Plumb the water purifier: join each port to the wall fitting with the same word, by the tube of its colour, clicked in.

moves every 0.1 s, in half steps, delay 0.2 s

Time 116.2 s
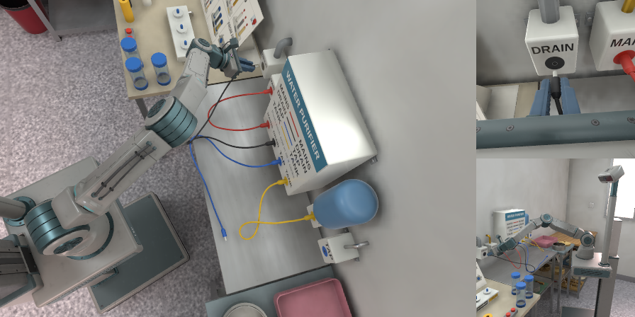C570 R538717417582553522525500403014e477651325

R518500503
R522500503
R524498501
R532498499
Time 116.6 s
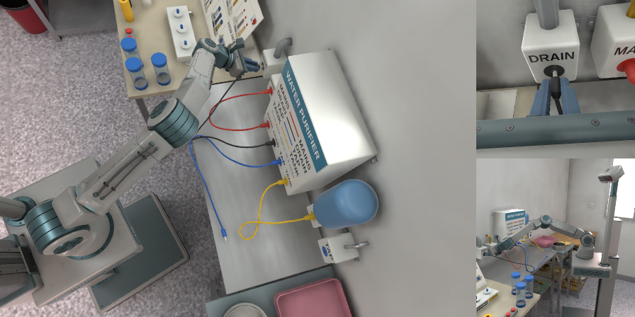C570 R542718418582554522525500403014e478654325

R536498499500502498500
R534500499
R526500497
R512498496
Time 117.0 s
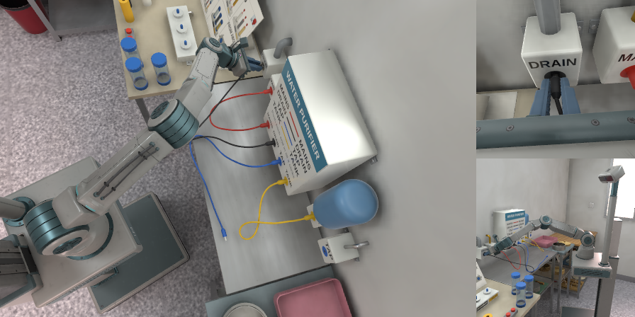C570 R545718419581555522526500403014e478656326

R500498498
R498498496
R500498496500502498500
R500498498
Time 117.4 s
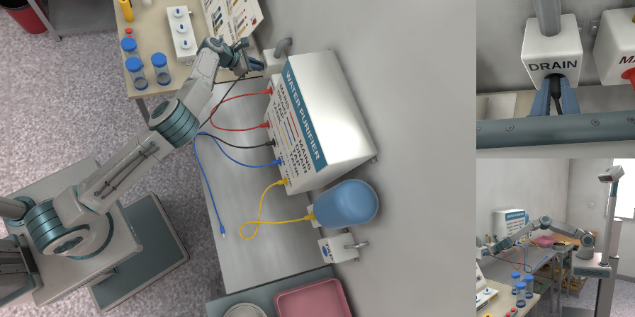C570 R545718419581554522526500403014e478656326

hold
hold
R500498496500500500517
hold
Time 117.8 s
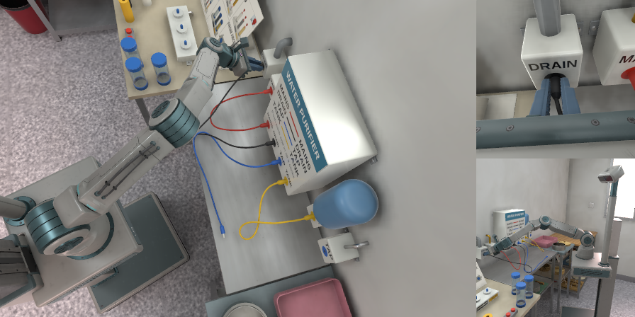C570 R545718419582554521525500403014e478656326

R498498498
hold
R496498502
R484484496
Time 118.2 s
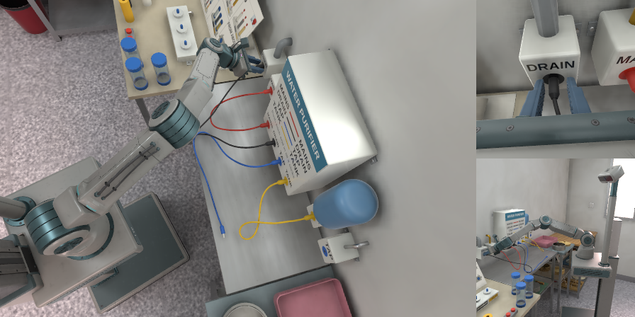C570 R545717418582554522525500403031e478655326

R468470489500502500500
R455456469500506500500
R450456448500510500500
R459464419500518500500
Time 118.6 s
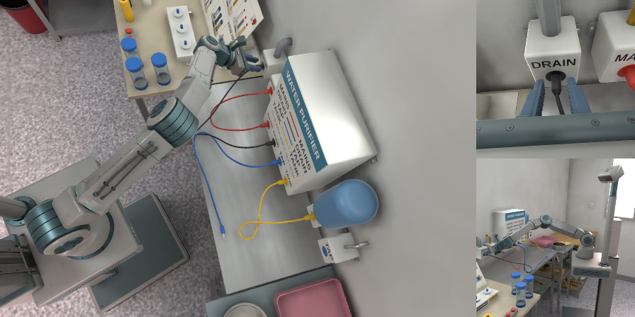C570 R542715418582554521525500403031e477652325

R473478393500526502500e500444450
R482488378498532502500e502450448
R484492374498532502500
R482492376500532502500
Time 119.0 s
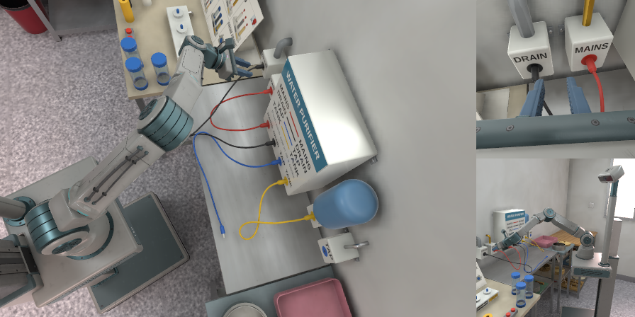C570 R533707403584554512514501401031e476639317

R482492376500532502500
R482492374500534502500
R480494375498534502500
R480500375498534502500e493466452
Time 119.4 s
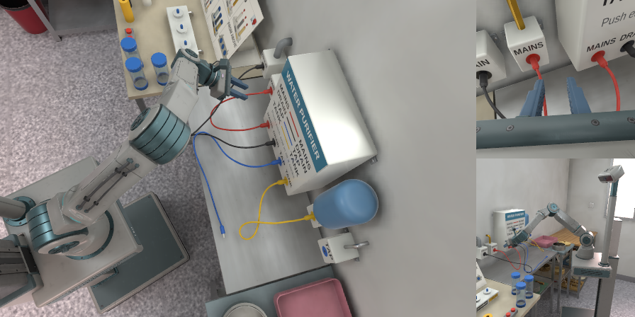C570 R529706378584554494493501400031e475629306

R480506375500532502500e495472452
R482516374500532502500e495476456
R480524377500532502500e497482462
R478532381500532502500e501490466
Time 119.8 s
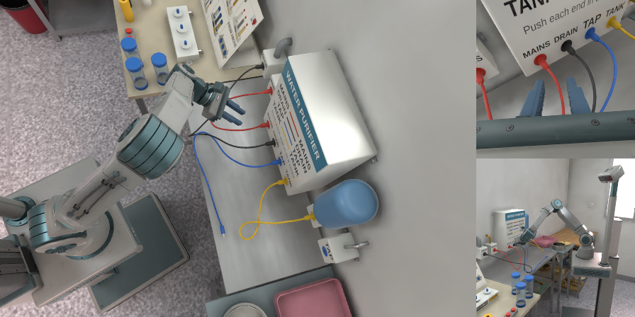C570 R525705353580555476471501404031e473621296

R478540383500532502500e507498468
R480546385500532502500
R480548387500530502500
R479550389500530502500
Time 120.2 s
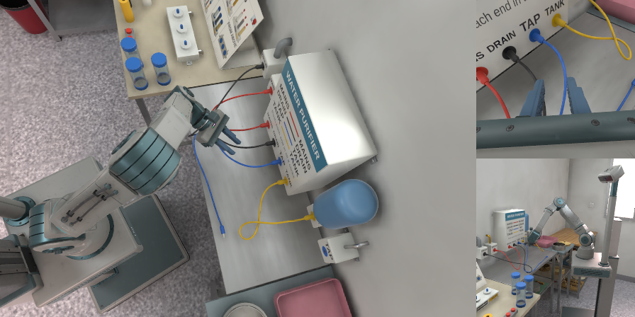C570 R520711328573556459451501413031e473619289

R479550389500530500500
R479550389500528502500e521516467
R479550389500528502500e525520461
R479554391500530502500e529526463
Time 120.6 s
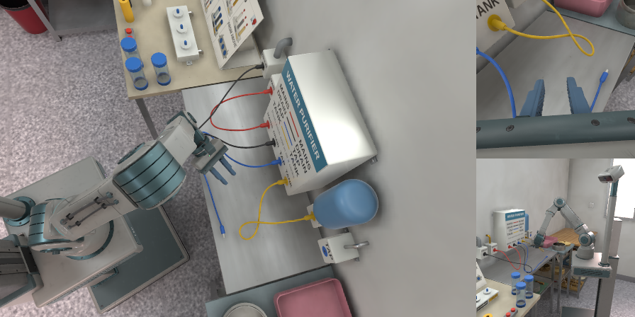C570 R516721306562556445434501425031e476620283

R481558399500532500500e533534469
R484568420500534500500e543550481
R488572442500534502500e565584456
R491564468498526502500e585636395
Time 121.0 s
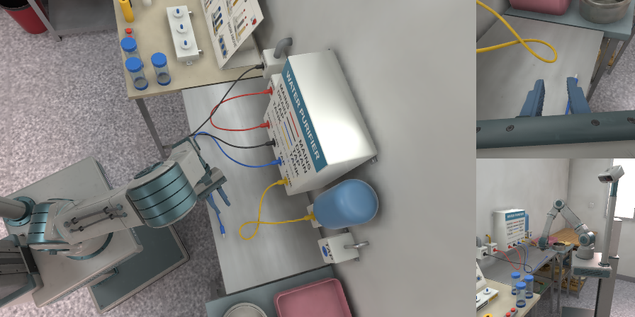C570 R512732283549556434420500440031e481625276

R495544482500518500500e576660364
R500526492502512498500e547636390
R502512498500506498500e520576445
hold
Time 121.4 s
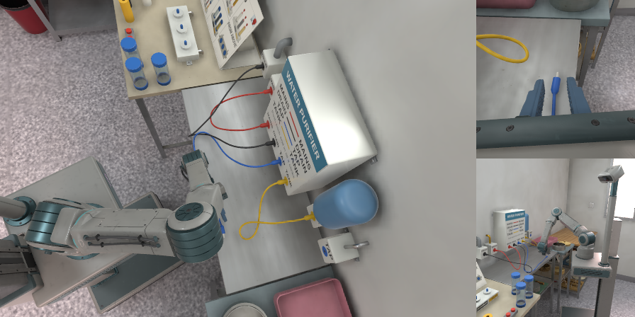C570 R510745275536557426410499456031e496649258

hold
R500500500500500500500
hold
R506510492e498492504
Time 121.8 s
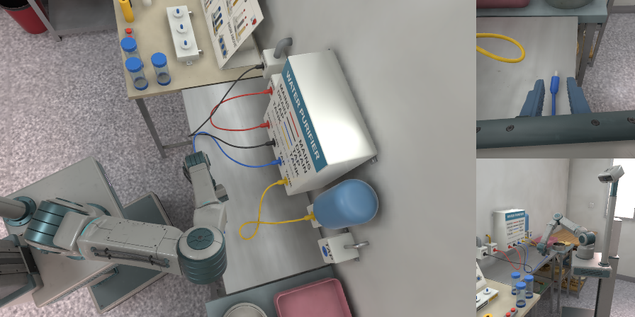C570 R510746275534556425409500459031e498658251

R511520482e496484512
R513526480
R509526484
R508526488
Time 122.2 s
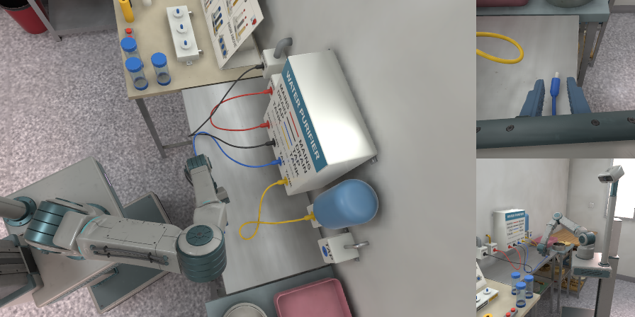C570 R511749273534556425409500459031e498657252

R504524492
R502516496e504516494
R500506498
hold
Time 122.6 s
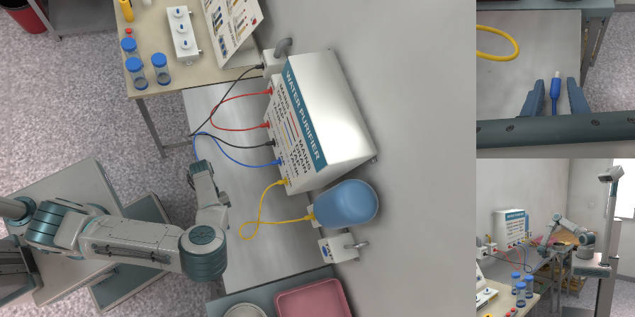C570 R513754270534557425409500459031e499659252

R500500500500500500469
hold
R500500500
hold
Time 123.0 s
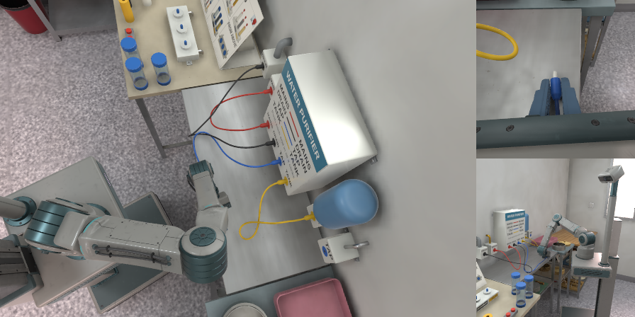C570 R513755270534556425409500459014e499661252

hold
hold
R496478500500498500500
R490452498500496500500
R474426493500490500500e470420495
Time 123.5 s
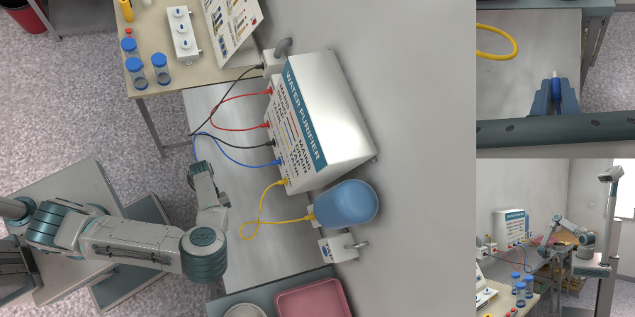C570 R513754270534557425409500459014e499661252

R462414489500484500500e456394499
R472406489500476500500e444388490
R498410492500470500500e435400474
R540430487500466502500e439426456
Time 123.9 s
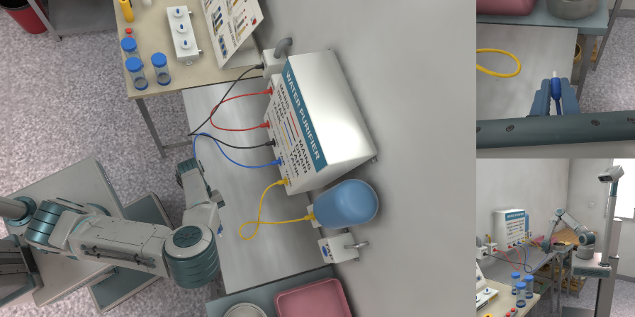C570 R507739269541557428413500451014e493646251

R571450482500462500500e446452440
R583468473500460500500e450468432
R581480467500458500500e448472434
R573482466500458498500e444472438
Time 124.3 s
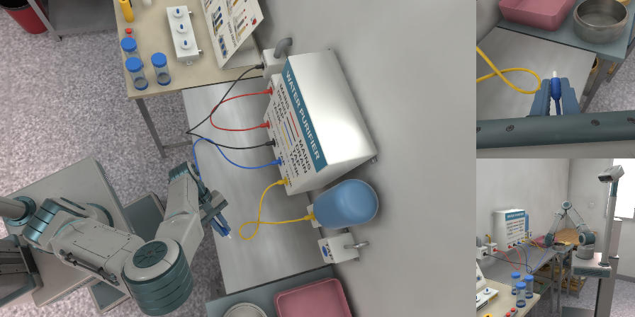C570 R516726266556557440427500431014e481630243

R569484466500458498500e442476440
R573486470500458500500e446484444
R583486473500458500500
R591486475502458500500
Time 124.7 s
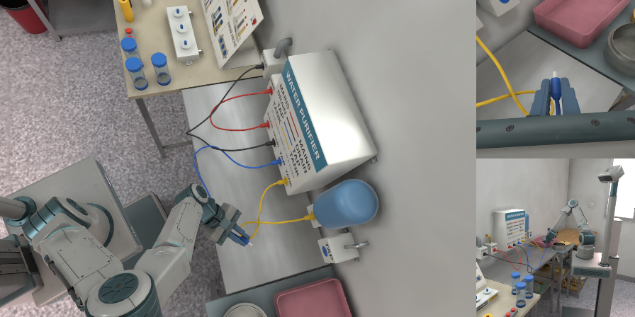C570 R531723259571557459450499414014e470624230

R591488475502458500500
R591486477500458500500
R591486477500458500500
R591488477500458500500
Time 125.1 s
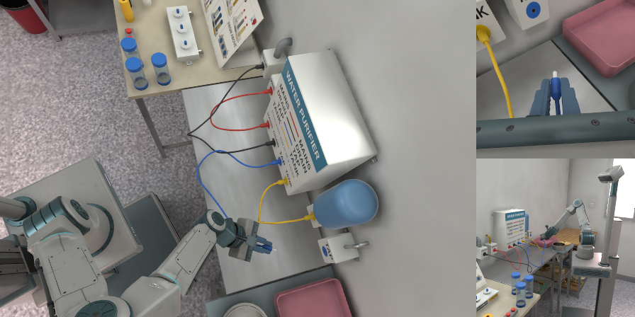C570 R549720254579558481477500403014e462623220

R589490475502458500500
R583490481502460500500
R576492488500466500500
R564494498500472500500
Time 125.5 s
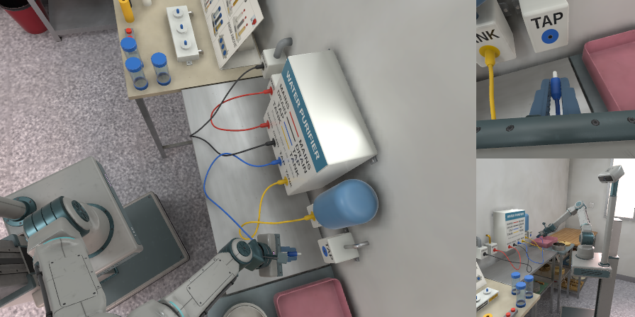C570 R567718250581558504506500400014e461627214

R548498505500480500500
R526500505
R508500502500496500500
hold
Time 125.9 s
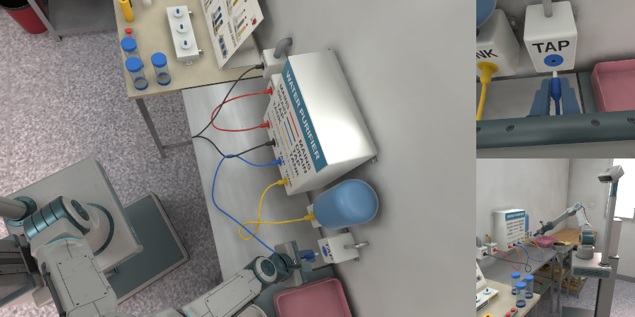C570 R579716250579558519523500403014e465632213

hold
hold
hold
R500500500
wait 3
R500500500
hold
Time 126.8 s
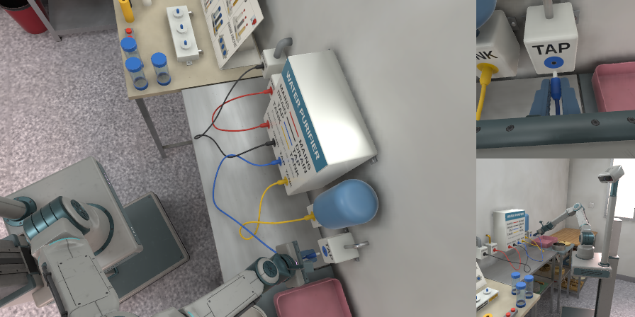C570 R580717250579558519524500403014e465633214

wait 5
R510502504
R520502505502498500500
R524502507
R522500503500500498500
R520500507
R522502507
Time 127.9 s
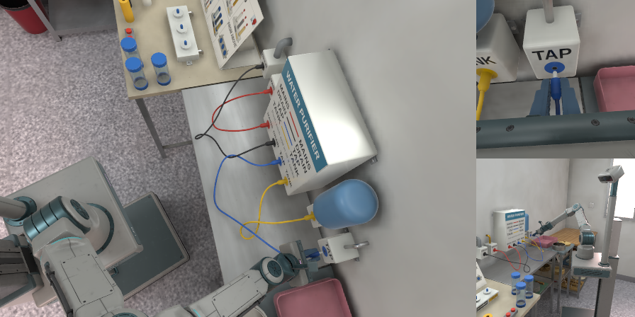C570 R583717251579558521525501403014e468634215

R528498509
R532498511
R526498509
hold
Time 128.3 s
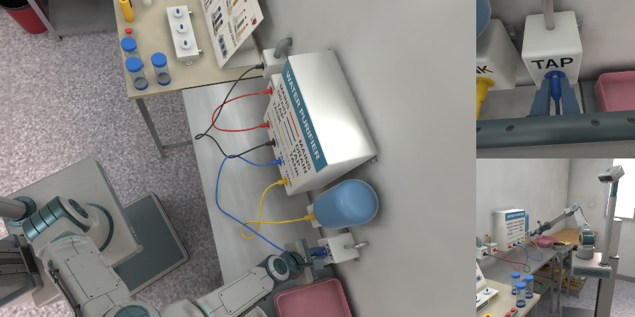C570 R586717252579558520525500403014e471635218

R508498504
R498498500
R496498500
R498498500
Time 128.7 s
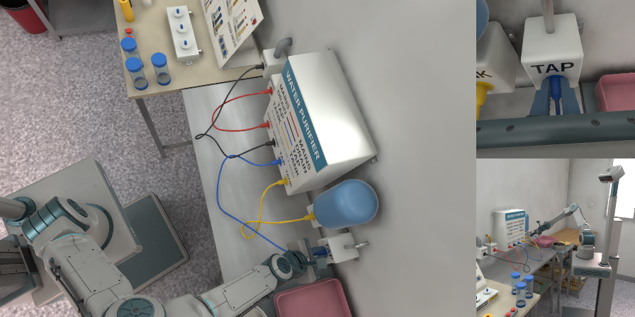C570 R588717252578559520524500403014e472634220

R498498498
hold
R498498500500498500527
hold
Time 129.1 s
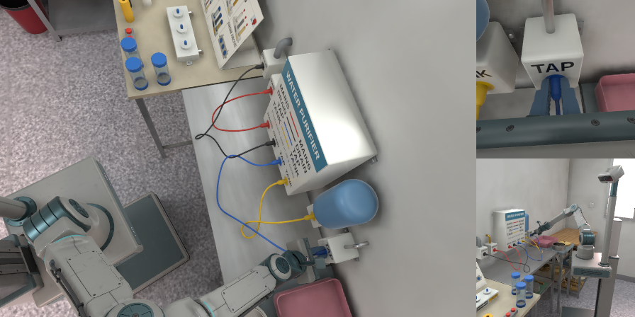C570 R588717252579558520524500403014e471635218

hold
hold
hold
hold
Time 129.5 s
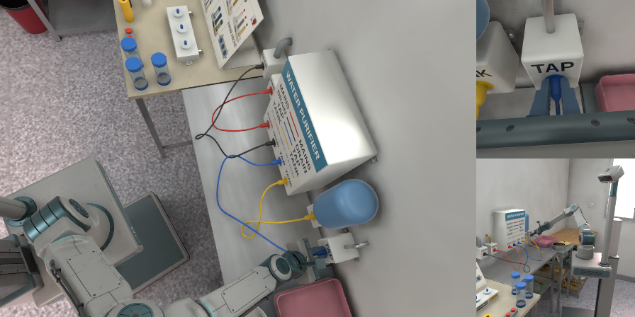C570 R588717252579558520525500403025e471635218

R498498498
R484486495
R468470491
R456448487
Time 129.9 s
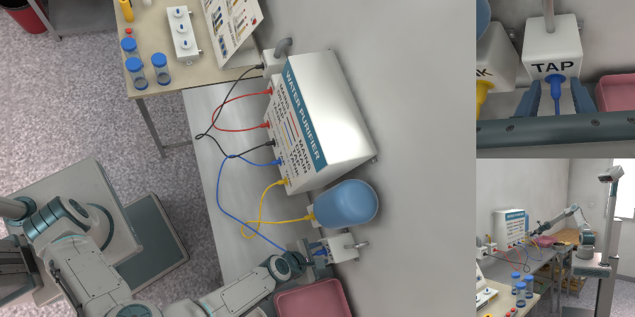C570 R587717252579558521525500403041e471635217

R452430487
R458412489
R466400493
R478400495
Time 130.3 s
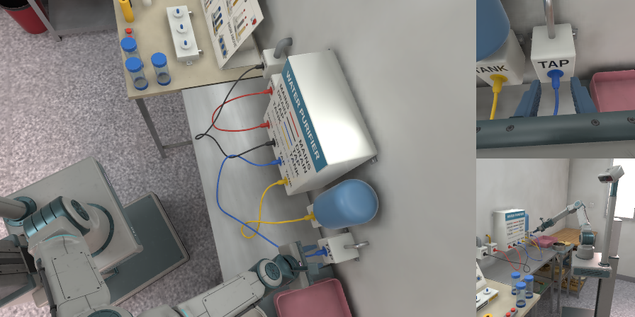C570 R578705249579558520525500403041e462626217

R484412496
R490434498
R492456498
R496478500
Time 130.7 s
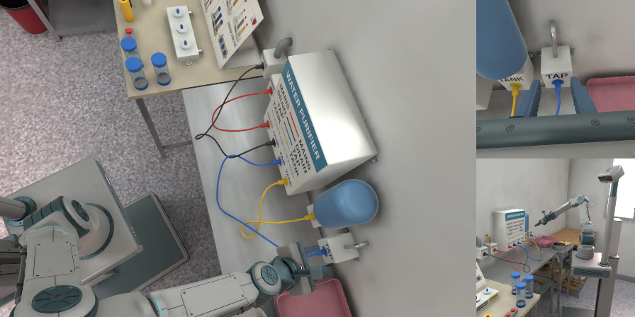C570 R573686248579558520525500403041e451612226

R500492498
hold
hold
hold
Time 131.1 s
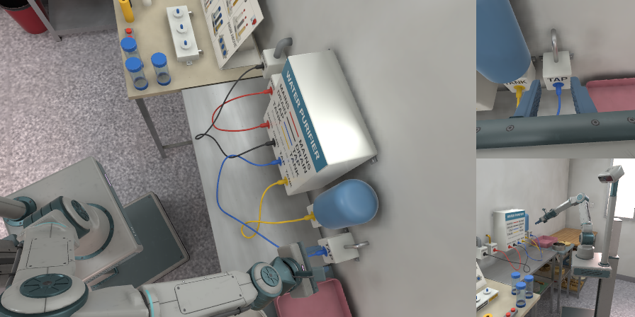C570 R573682248579558520525500403041e448608230

hold
hold
hold
hold
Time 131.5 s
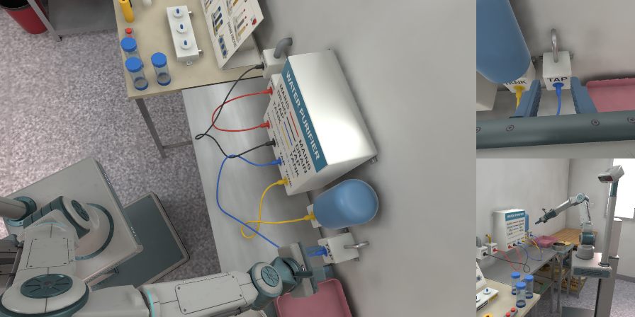C570 R573682248579558521525500403041e449608230

hold
hold
hold
hold
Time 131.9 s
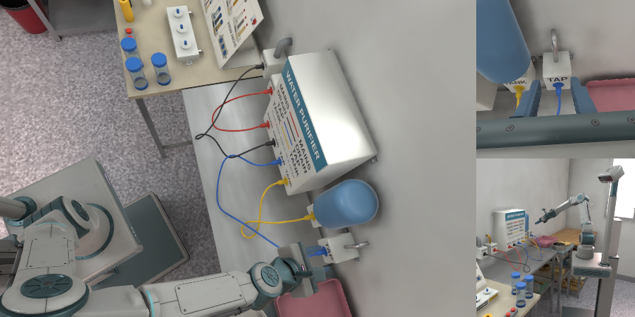C570 R573682248579558521525500403041e449608230

done
